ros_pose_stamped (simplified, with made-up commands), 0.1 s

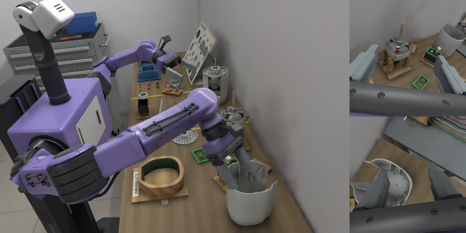R 603 -215 229, 44 -36 -82, -64 -77 0, 66. L 447 275 304, 82 -47 -32, -49 -87 3, 94. Base. Camera 522 -729 763, -12 83 -55, 99 8 -9
right_pose: {position: {x: 0.6031, y: -0.2149, z: 0.2288}, orientation: {x: 0.898, y: -0.322, z: 0.282, w: 0.101}}
right_gripper: {position: 0.0663}
left_pose: {position: {x: 0.4469, y: 0.2754, z: 0.3041}, orientation: {x: 0.789, y: -0.200, z: 0.560, w: 0.158}}
left_gripper: {position: 0.0940}
base: {forward: 0.0000, left: 0.0000, turn_left: 0.000}

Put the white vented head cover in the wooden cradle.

right_pose: {position: {x: 0.6031, y: -0.2136, z: 0.2220}, orientation: {x: 0.898, y: -0.322, z: 0.282, w: 0.101}}
left_pose: {position: {x: 0.4469, y: 0.2752, z: 0.3042}, orientation: {x: 0.789, y: -0.200, z: 0.560, w: 0.158}}
